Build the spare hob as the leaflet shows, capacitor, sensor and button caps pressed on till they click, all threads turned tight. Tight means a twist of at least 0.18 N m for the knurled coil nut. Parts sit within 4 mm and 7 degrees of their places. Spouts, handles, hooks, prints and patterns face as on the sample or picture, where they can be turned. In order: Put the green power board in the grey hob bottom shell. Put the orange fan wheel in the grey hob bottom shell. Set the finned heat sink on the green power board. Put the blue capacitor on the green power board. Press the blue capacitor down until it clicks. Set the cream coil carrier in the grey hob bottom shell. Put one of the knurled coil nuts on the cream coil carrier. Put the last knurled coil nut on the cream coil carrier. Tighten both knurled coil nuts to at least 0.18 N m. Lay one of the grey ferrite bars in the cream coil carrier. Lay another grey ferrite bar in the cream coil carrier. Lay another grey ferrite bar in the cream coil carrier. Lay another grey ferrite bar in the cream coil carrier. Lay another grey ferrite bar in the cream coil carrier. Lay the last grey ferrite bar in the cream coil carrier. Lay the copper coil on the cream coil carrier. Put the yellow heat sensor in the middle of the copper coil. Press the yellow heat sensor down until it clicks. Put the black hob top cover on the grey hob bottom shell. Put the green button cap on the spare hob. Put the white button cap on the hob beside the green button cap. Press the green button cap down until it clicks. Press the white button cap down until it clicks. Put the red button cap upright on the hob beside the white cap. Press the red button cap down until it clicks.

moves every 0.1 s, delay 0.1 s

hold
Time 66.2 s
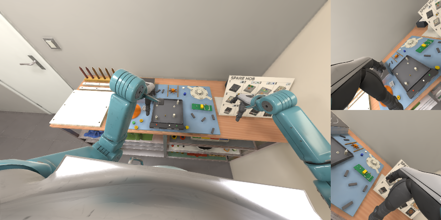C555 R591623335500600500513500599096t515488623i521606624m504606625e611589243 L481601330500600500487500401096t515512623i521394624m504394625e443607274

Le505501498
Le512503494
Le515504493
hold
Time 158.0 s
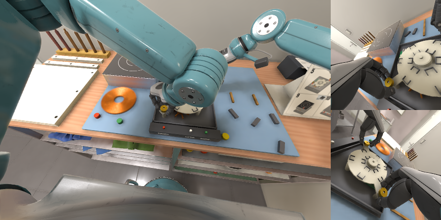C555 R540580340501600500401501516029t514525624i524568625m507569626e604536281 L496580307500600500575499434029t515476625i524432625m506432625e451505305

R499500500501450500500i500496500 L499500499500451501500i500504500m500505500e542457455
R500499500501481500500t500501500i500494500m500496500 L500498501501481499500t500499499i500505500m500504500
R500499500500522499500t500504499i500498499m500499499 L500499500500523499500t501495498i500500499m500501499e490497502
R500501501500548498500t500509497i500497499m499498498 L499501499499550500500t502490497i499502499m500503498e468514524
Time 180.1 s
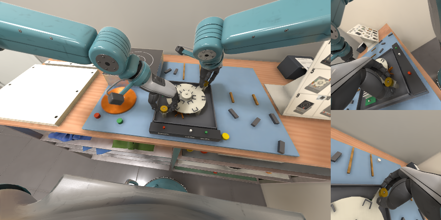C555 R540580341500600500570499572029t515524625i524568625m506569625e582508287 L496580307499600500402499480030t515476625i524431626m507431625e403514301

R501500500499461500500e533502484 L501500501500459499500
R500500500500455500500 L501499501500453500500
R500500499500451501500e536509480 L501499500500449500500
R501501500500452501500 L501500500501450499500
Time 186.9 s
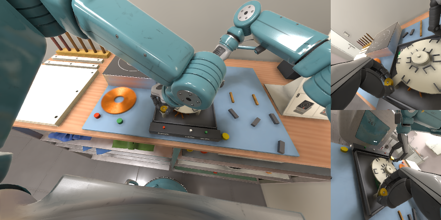C555 R540581340500600500412500453021t516528625i524563625m506563625e587537291 L497580307500600500565500424019t515471624i524437625m506436625e449508307

R500500501500523500500t500506498i501500500 L500500500500535500500t501493498m500502499e477493500
R500499500500533499500t500506498i500498499m500498499 L499499500500549500500
R500499500500536500500t500507498e534495479 L499499500500554500500t501492498
R499500500500536500500m500497499 L500500500500554500500t500491498i500504499m500503499
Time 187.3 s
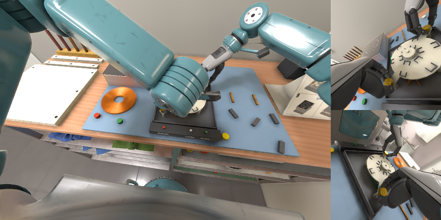C555 R540581341501600500402501479020t514529624i524564625m506564625e595538287 L497581307500600500527500404019t515471624i523436625m506436624e440507307

R500499500500536500500t502508498 L500500500500554500500t500489497e443507495
R500499500500536501500 L500500500499554500500i500505499
R499500500500536501500t503507499 L500499500499554500500m500504499
R499499500500533500500 L500500500500550500500i499505499e458508487
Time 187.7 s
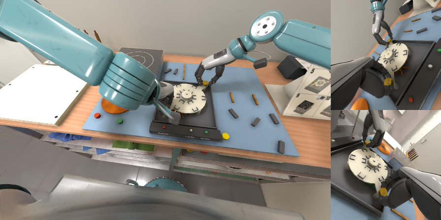C555 R540581341501600500405501531019t514529624i524564624m507564624e606535279 L497581307499600500451499413019t516470624i524436625m506436624e417510305

R499499500500529500500i499497500e507483491 L499500500500544499500t498490497
R499500500500527501500t505510498m500497499 L499500500499540500500
R499500500500526500500t505512497i499496499 L500500501499538500500
R500500500500525500500 L501500501500537499500
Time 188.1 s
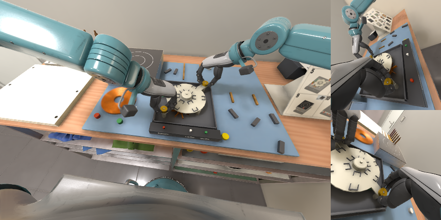C555 R540581341500600500427500569019t514529624i523563625m507563624e610529275 L496581307499600500407499462018t517469624i524437625m506436625e404512301

R500500501500524500500t504512497i500496499m499495499 L501499501500537499500t496491497e496533509
R500500501500527500500 L500500502500542500500e503549515
R500500501500532500500t504510497 L500500502500548500500t494491497i500502499
R500500501500535500500t502505499i499499500m500498499 L500500502500553500500t497496499i500501499m500502499
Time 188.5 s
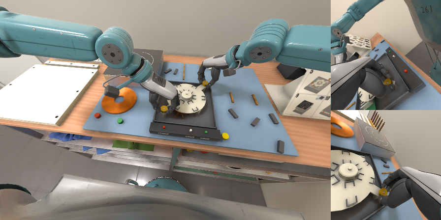C555 R540581341500600500457500590019t513530624i524563625m506564625e609525275 L497581307499600500401499517017t519470624i523438625m506436625e403525304

R500500501500536500500t501500500i499501500m501500500e481491514 L501500501500554500500t499500500i500501500m500499500
R500500501500526499500t501499500i499502500m501501500 L501500499500540500500t501501500i499501500
R500500501500512499500t501498500i500502500m500502500 L500500499500519500500t500501500i500499500m500498500
Rt501498500i500503500m500503499 Lt500502500i500498500m500497500
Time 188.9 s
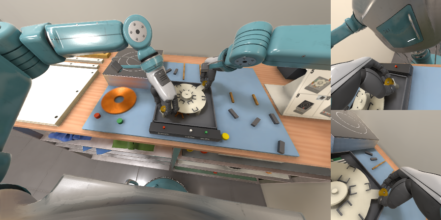C555 R540580341500600501501499600021t513528624i523564625m507565625e603522279 L497580307501600500434501575021t519472624i524436625m506436625e415534310

Ri500502500 Lm500497500
Ri500501500 L500500500500499501500
R501501500499486500500t500499500i500501500m500501500 L500500500500483501500
R501500500499467500500t501502500m500500501 L499500501501462501500t496500500m501500500e472488489
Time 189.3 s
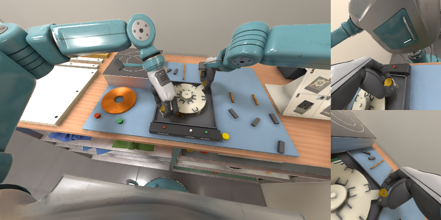C555 R540580341500600501504499600026t514526624i523566625m507567624e603522280 L497580307500600500437500578025t519473624i524435625m506433625e416534311

R501499499499458500500t501505500i501497501m500497501 L499500500501451500500t496496500i500504500m501504500
R500499499500458500500 L500499500501451499500e473476484
R500500501501466501500t501505500i500496500m500495500 L500499500500460499500t499496500i500499500e482472486
R501500501501481501500t500502499m500498499 L500499500499478499500t500498500i500502500m499500500
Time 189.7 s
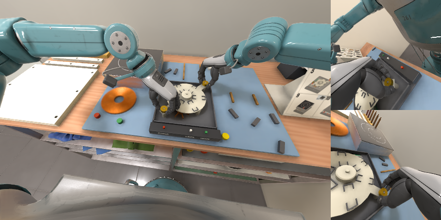C555 R540580340501600499453501588021t515529624i524565626m507566626e609525275 L497580307499600501404499527021t515472624i524436626m507435625e404527305

Rt501514496i499493498m500494498 Lt502487496i499508498m499505498
R500500501t501525491i498488496m499489495 Lt503478492i498512496m499509496
R500500501500502500500t502531488i498485495m499487494 L500500500500501500500t503482494i498509497m500507497
R500499501500508500500 L500500500500506500500t503481494i498510497m500508497
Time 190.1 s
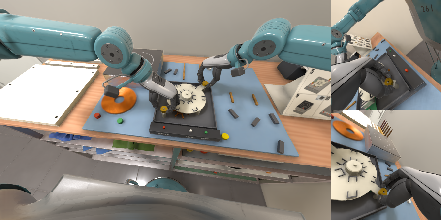C555 R540581341500600500439500579018t516530624i524563625m506563625e610527274 L496581307500600500400500508018t514470624i524437625m506436624e402523303

R500499501500513499500m500488495 L500500500500510500500i498510497
R500499501500514499500i497486495 L501500500500512500500
R500499501500515500500t503530487 L501500500500512500500
R500500501500515500500e495492503 L500500499500512501500t502479492i498512496
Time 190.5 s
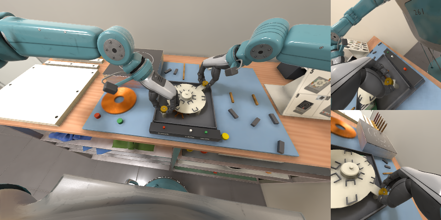C555 R540581341500600499451501587017t514530624i524561625m507563625e609526275 L497581307500600500402500520017t516469624i524437625m506437624e403525304

R501500501501515500500 L500500499500512501500
R501499501501516499500 L500500499499512500500t501476491i498513496m500508497
R501499501500516499500 L500500499499512500500t500474490i498515495m500509496
R501500502500516500500t509530488m498485494 L500500499500512500500t500473489i498516494m500510496e506502503
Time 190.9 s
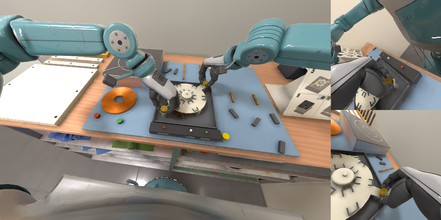C555 R540580340500600500470500596016t511531624i524561625m507564625e608523276 L496580307500600500407500536017t518469624i524436625m506438624e405528306

R502499502500516500500 L500500499500512500500t499473489
R502499501500516499500 L500500499500512501500t498473489
R502499501501514499500 L500500499500511501500
Rt511530487
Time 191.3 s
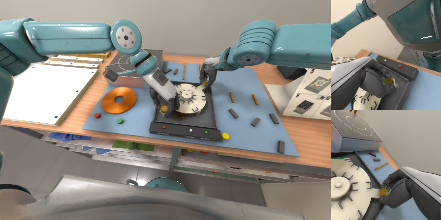C555 R540581340500600499491501600016t510531624i524560625m505564625e605522278 L497580307500600500414500551016t519469624i524436625m505438624e408530307

hold
hold
R501499502500505500500 L499500498500503500500t496473488
R501499502500508500500t512530487m500485493 L499500498500505500500
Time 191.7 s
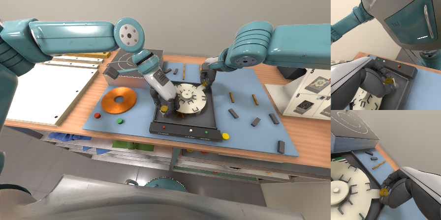C555 R540581340500600500497500600016t510531624i524560625m505564625e604522279 L497580308500600500417500556016t519469624i524437625m505439624e409530308

R501499502500509499500 L499500498499506501500
R501499501500509499500 L499500499499507501500
R501499501500509500500t513531487 L499500498500507500500
R501499501501509500500 L499500498500506500500
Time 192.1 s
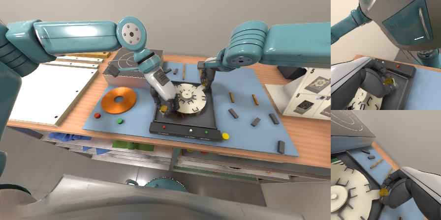C555 R540581340500600499508501600016t510531624i524560625m505564625e602521280 L497580307500600500421500562016t518468623i524437625m505438624e411531309

R501499501501509499500 L499500498500506501500t495474489m501509496
R501499501500509499500 L499500498500506501500
Rt514531487 L499500499500505500500
Rt511524492i498490497m500489496 Lt495480492i498511496m500507497
